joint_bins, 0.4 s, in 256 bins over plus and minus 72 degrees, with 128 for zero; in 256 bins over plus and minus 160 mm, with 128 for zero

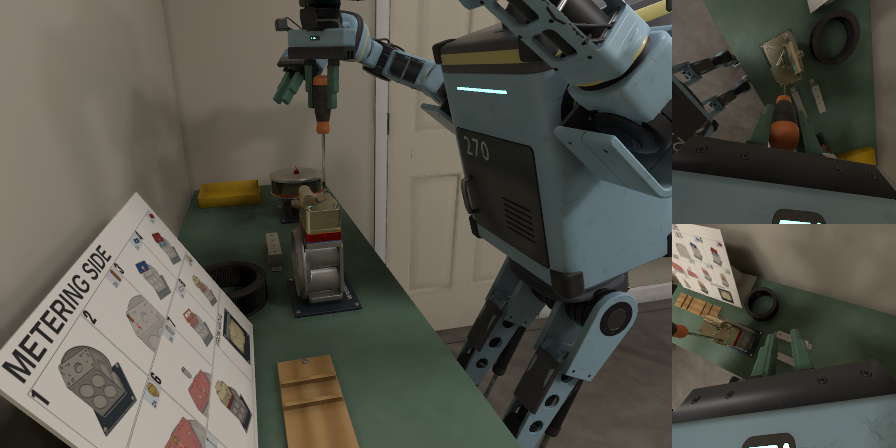R joints 144 73 -102 121 -81 66 18, 466 -282 1212, 54 35 -77, 54 -84 0, 20. L joints 146 1 -103 80 -50 86 126, 413 -67 1216, 2 -2 -100, 80 -60 3, 29. Torso joints 476. Base. Camera 556 735 1276, -19 -92 -35, -98 21 -3

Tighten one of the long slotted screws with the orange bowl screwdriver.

128 128 128 128 128 128 128 45 128 129 128 129 128 128 127 26 128 128 128 128
